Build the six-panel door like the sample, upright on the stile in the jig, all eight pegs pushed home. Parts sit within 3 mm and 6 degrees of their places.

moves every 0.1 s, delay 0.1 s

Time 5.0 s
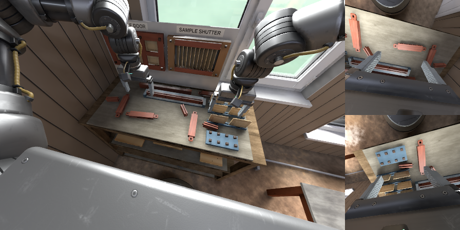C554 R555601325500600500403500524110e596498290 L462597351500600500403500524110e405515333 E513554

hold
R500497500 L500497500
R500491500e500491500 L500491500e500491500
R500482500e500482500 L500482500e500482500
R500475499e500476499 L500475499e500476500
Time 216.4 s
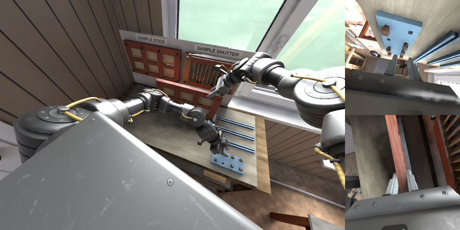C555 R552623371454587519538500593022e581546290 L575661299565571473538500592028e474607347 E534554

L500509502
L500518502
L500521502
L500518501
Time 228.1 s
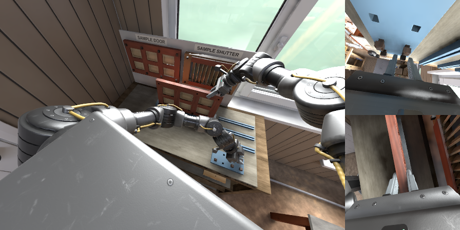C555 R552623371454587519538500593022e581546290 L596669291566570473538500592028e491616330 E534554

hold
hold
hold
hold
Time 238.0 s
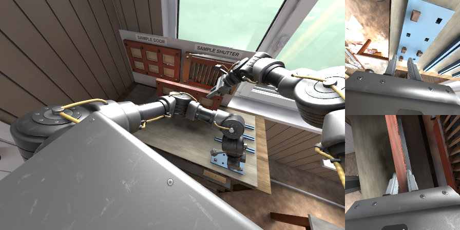C555 R552622371454587519537500593022e581546290 L580662283539591484537500593028e506599333 E534554

hold
L501502501
L501509501
L501517501
L501520501500501499500
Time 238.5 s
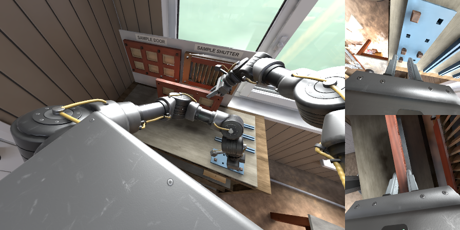C555 R552622371454587519537500593022e581546290 L581664283539591484537500593028e505600332 E534554

L501518501
L500511501
hold
hold
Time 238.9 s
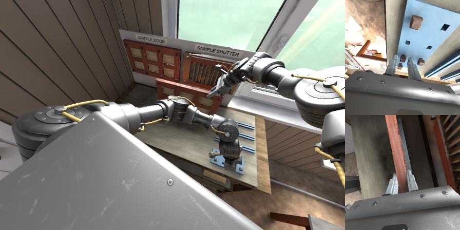C555 R552622371454587519537500593022e581546290 L581670283540590484538500592028e503604331 E534554

L500500501500500500472
hold
hold
hold
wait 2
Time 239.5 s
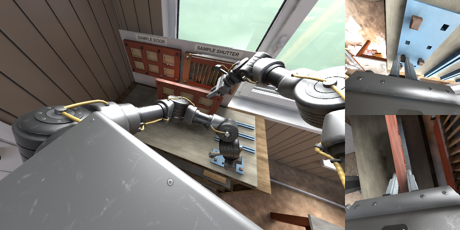C555 R552622371454587519537500593022e581546290 L581670283540590484538499592013e503604331 E534554

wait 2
L500488502e504490504
L498476505502499499500
L490474516507499496500
L481479526513499493500
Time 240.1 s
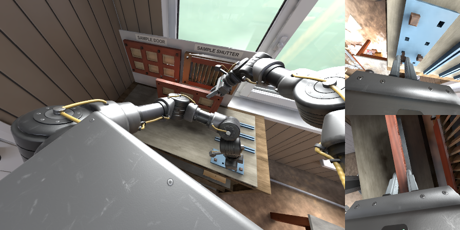C555 R552623371454587519537500593022e581546290 L580665284540590485538498593013e504601333 E534554

L475482534516500491500
L472483537517500491500
L468484540518500491500
L465483541518501491500e468490525
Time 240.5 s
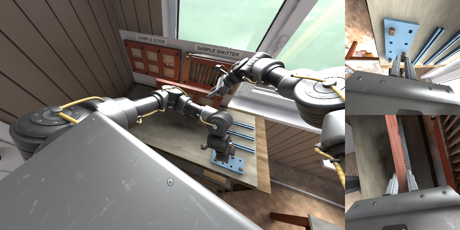C555 R552623371454587519537500593022e581546290 L571656297551586504535474590013e496597342 E534554

L464482542517501491500e461490526
L467483540515501491500e453494523
L474487533512501493500e453500517
L482491524509501495500e458503511
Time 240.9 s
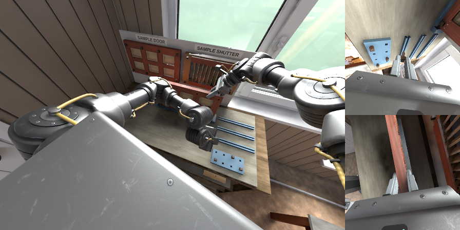C555 R552623371454587519537500593022e581546290 L556649314563575523531449580013e479594353 E534554

L488493518507500496500
L489494516506500496500
L488493516506501496500e444514500
L488492515505501496500e443521492
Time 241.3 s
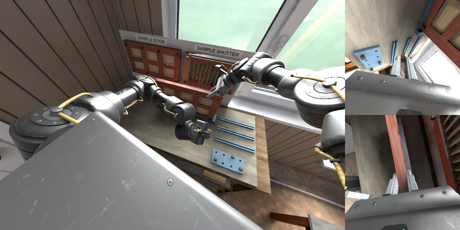C555 R552623371454587519537500593022e580546290 L549645323567567532528437573013e456597357 E534554

L489491516506500496500e450525486
L490491517506500497500e459527481
L489492519506500497500e466527479
L490493519506500497500e474522481
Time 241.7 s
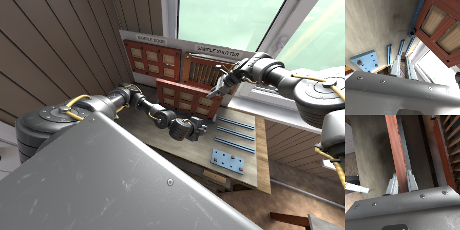C555 R552623371454587519537500593022e581546290 L544643328570562536526432568013e442605352 E534554

L489493520507499497500e479518483
L482491528510499496500e470519477
L471487538515499495500e458513477
L463485544518498494500e453502482
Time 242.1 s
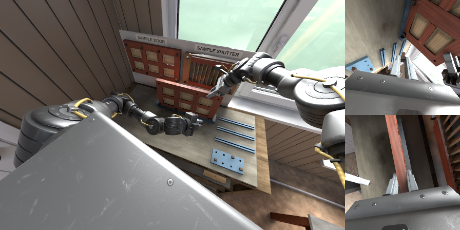C555 R552623371453587519537500593022e580546290 L538640336572555542523424561013e430612345 E534554

L461484545520497494500e455492488
L462483543520497495500
L464483541519498495500
L466484539519498495500
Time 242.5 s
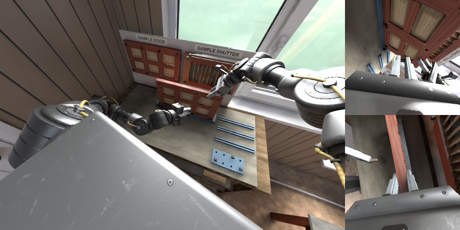C555 R552623371453587519537500593022e581546290 L523633354574536557515409539013e412609340 E534554

L469485536519498494500
L474486533517497494500
L479488531515497494500
L486491527512498495500
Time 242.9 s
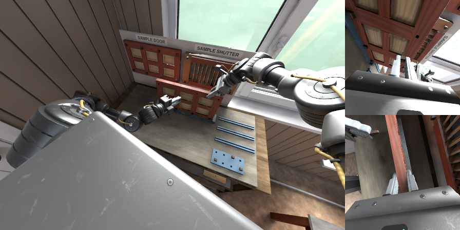C555 R552623371454587519537500593022e581546290 L508625371574511566505401511013e398601338 E534554

L491495523509499496500
L496497515
hold
hold
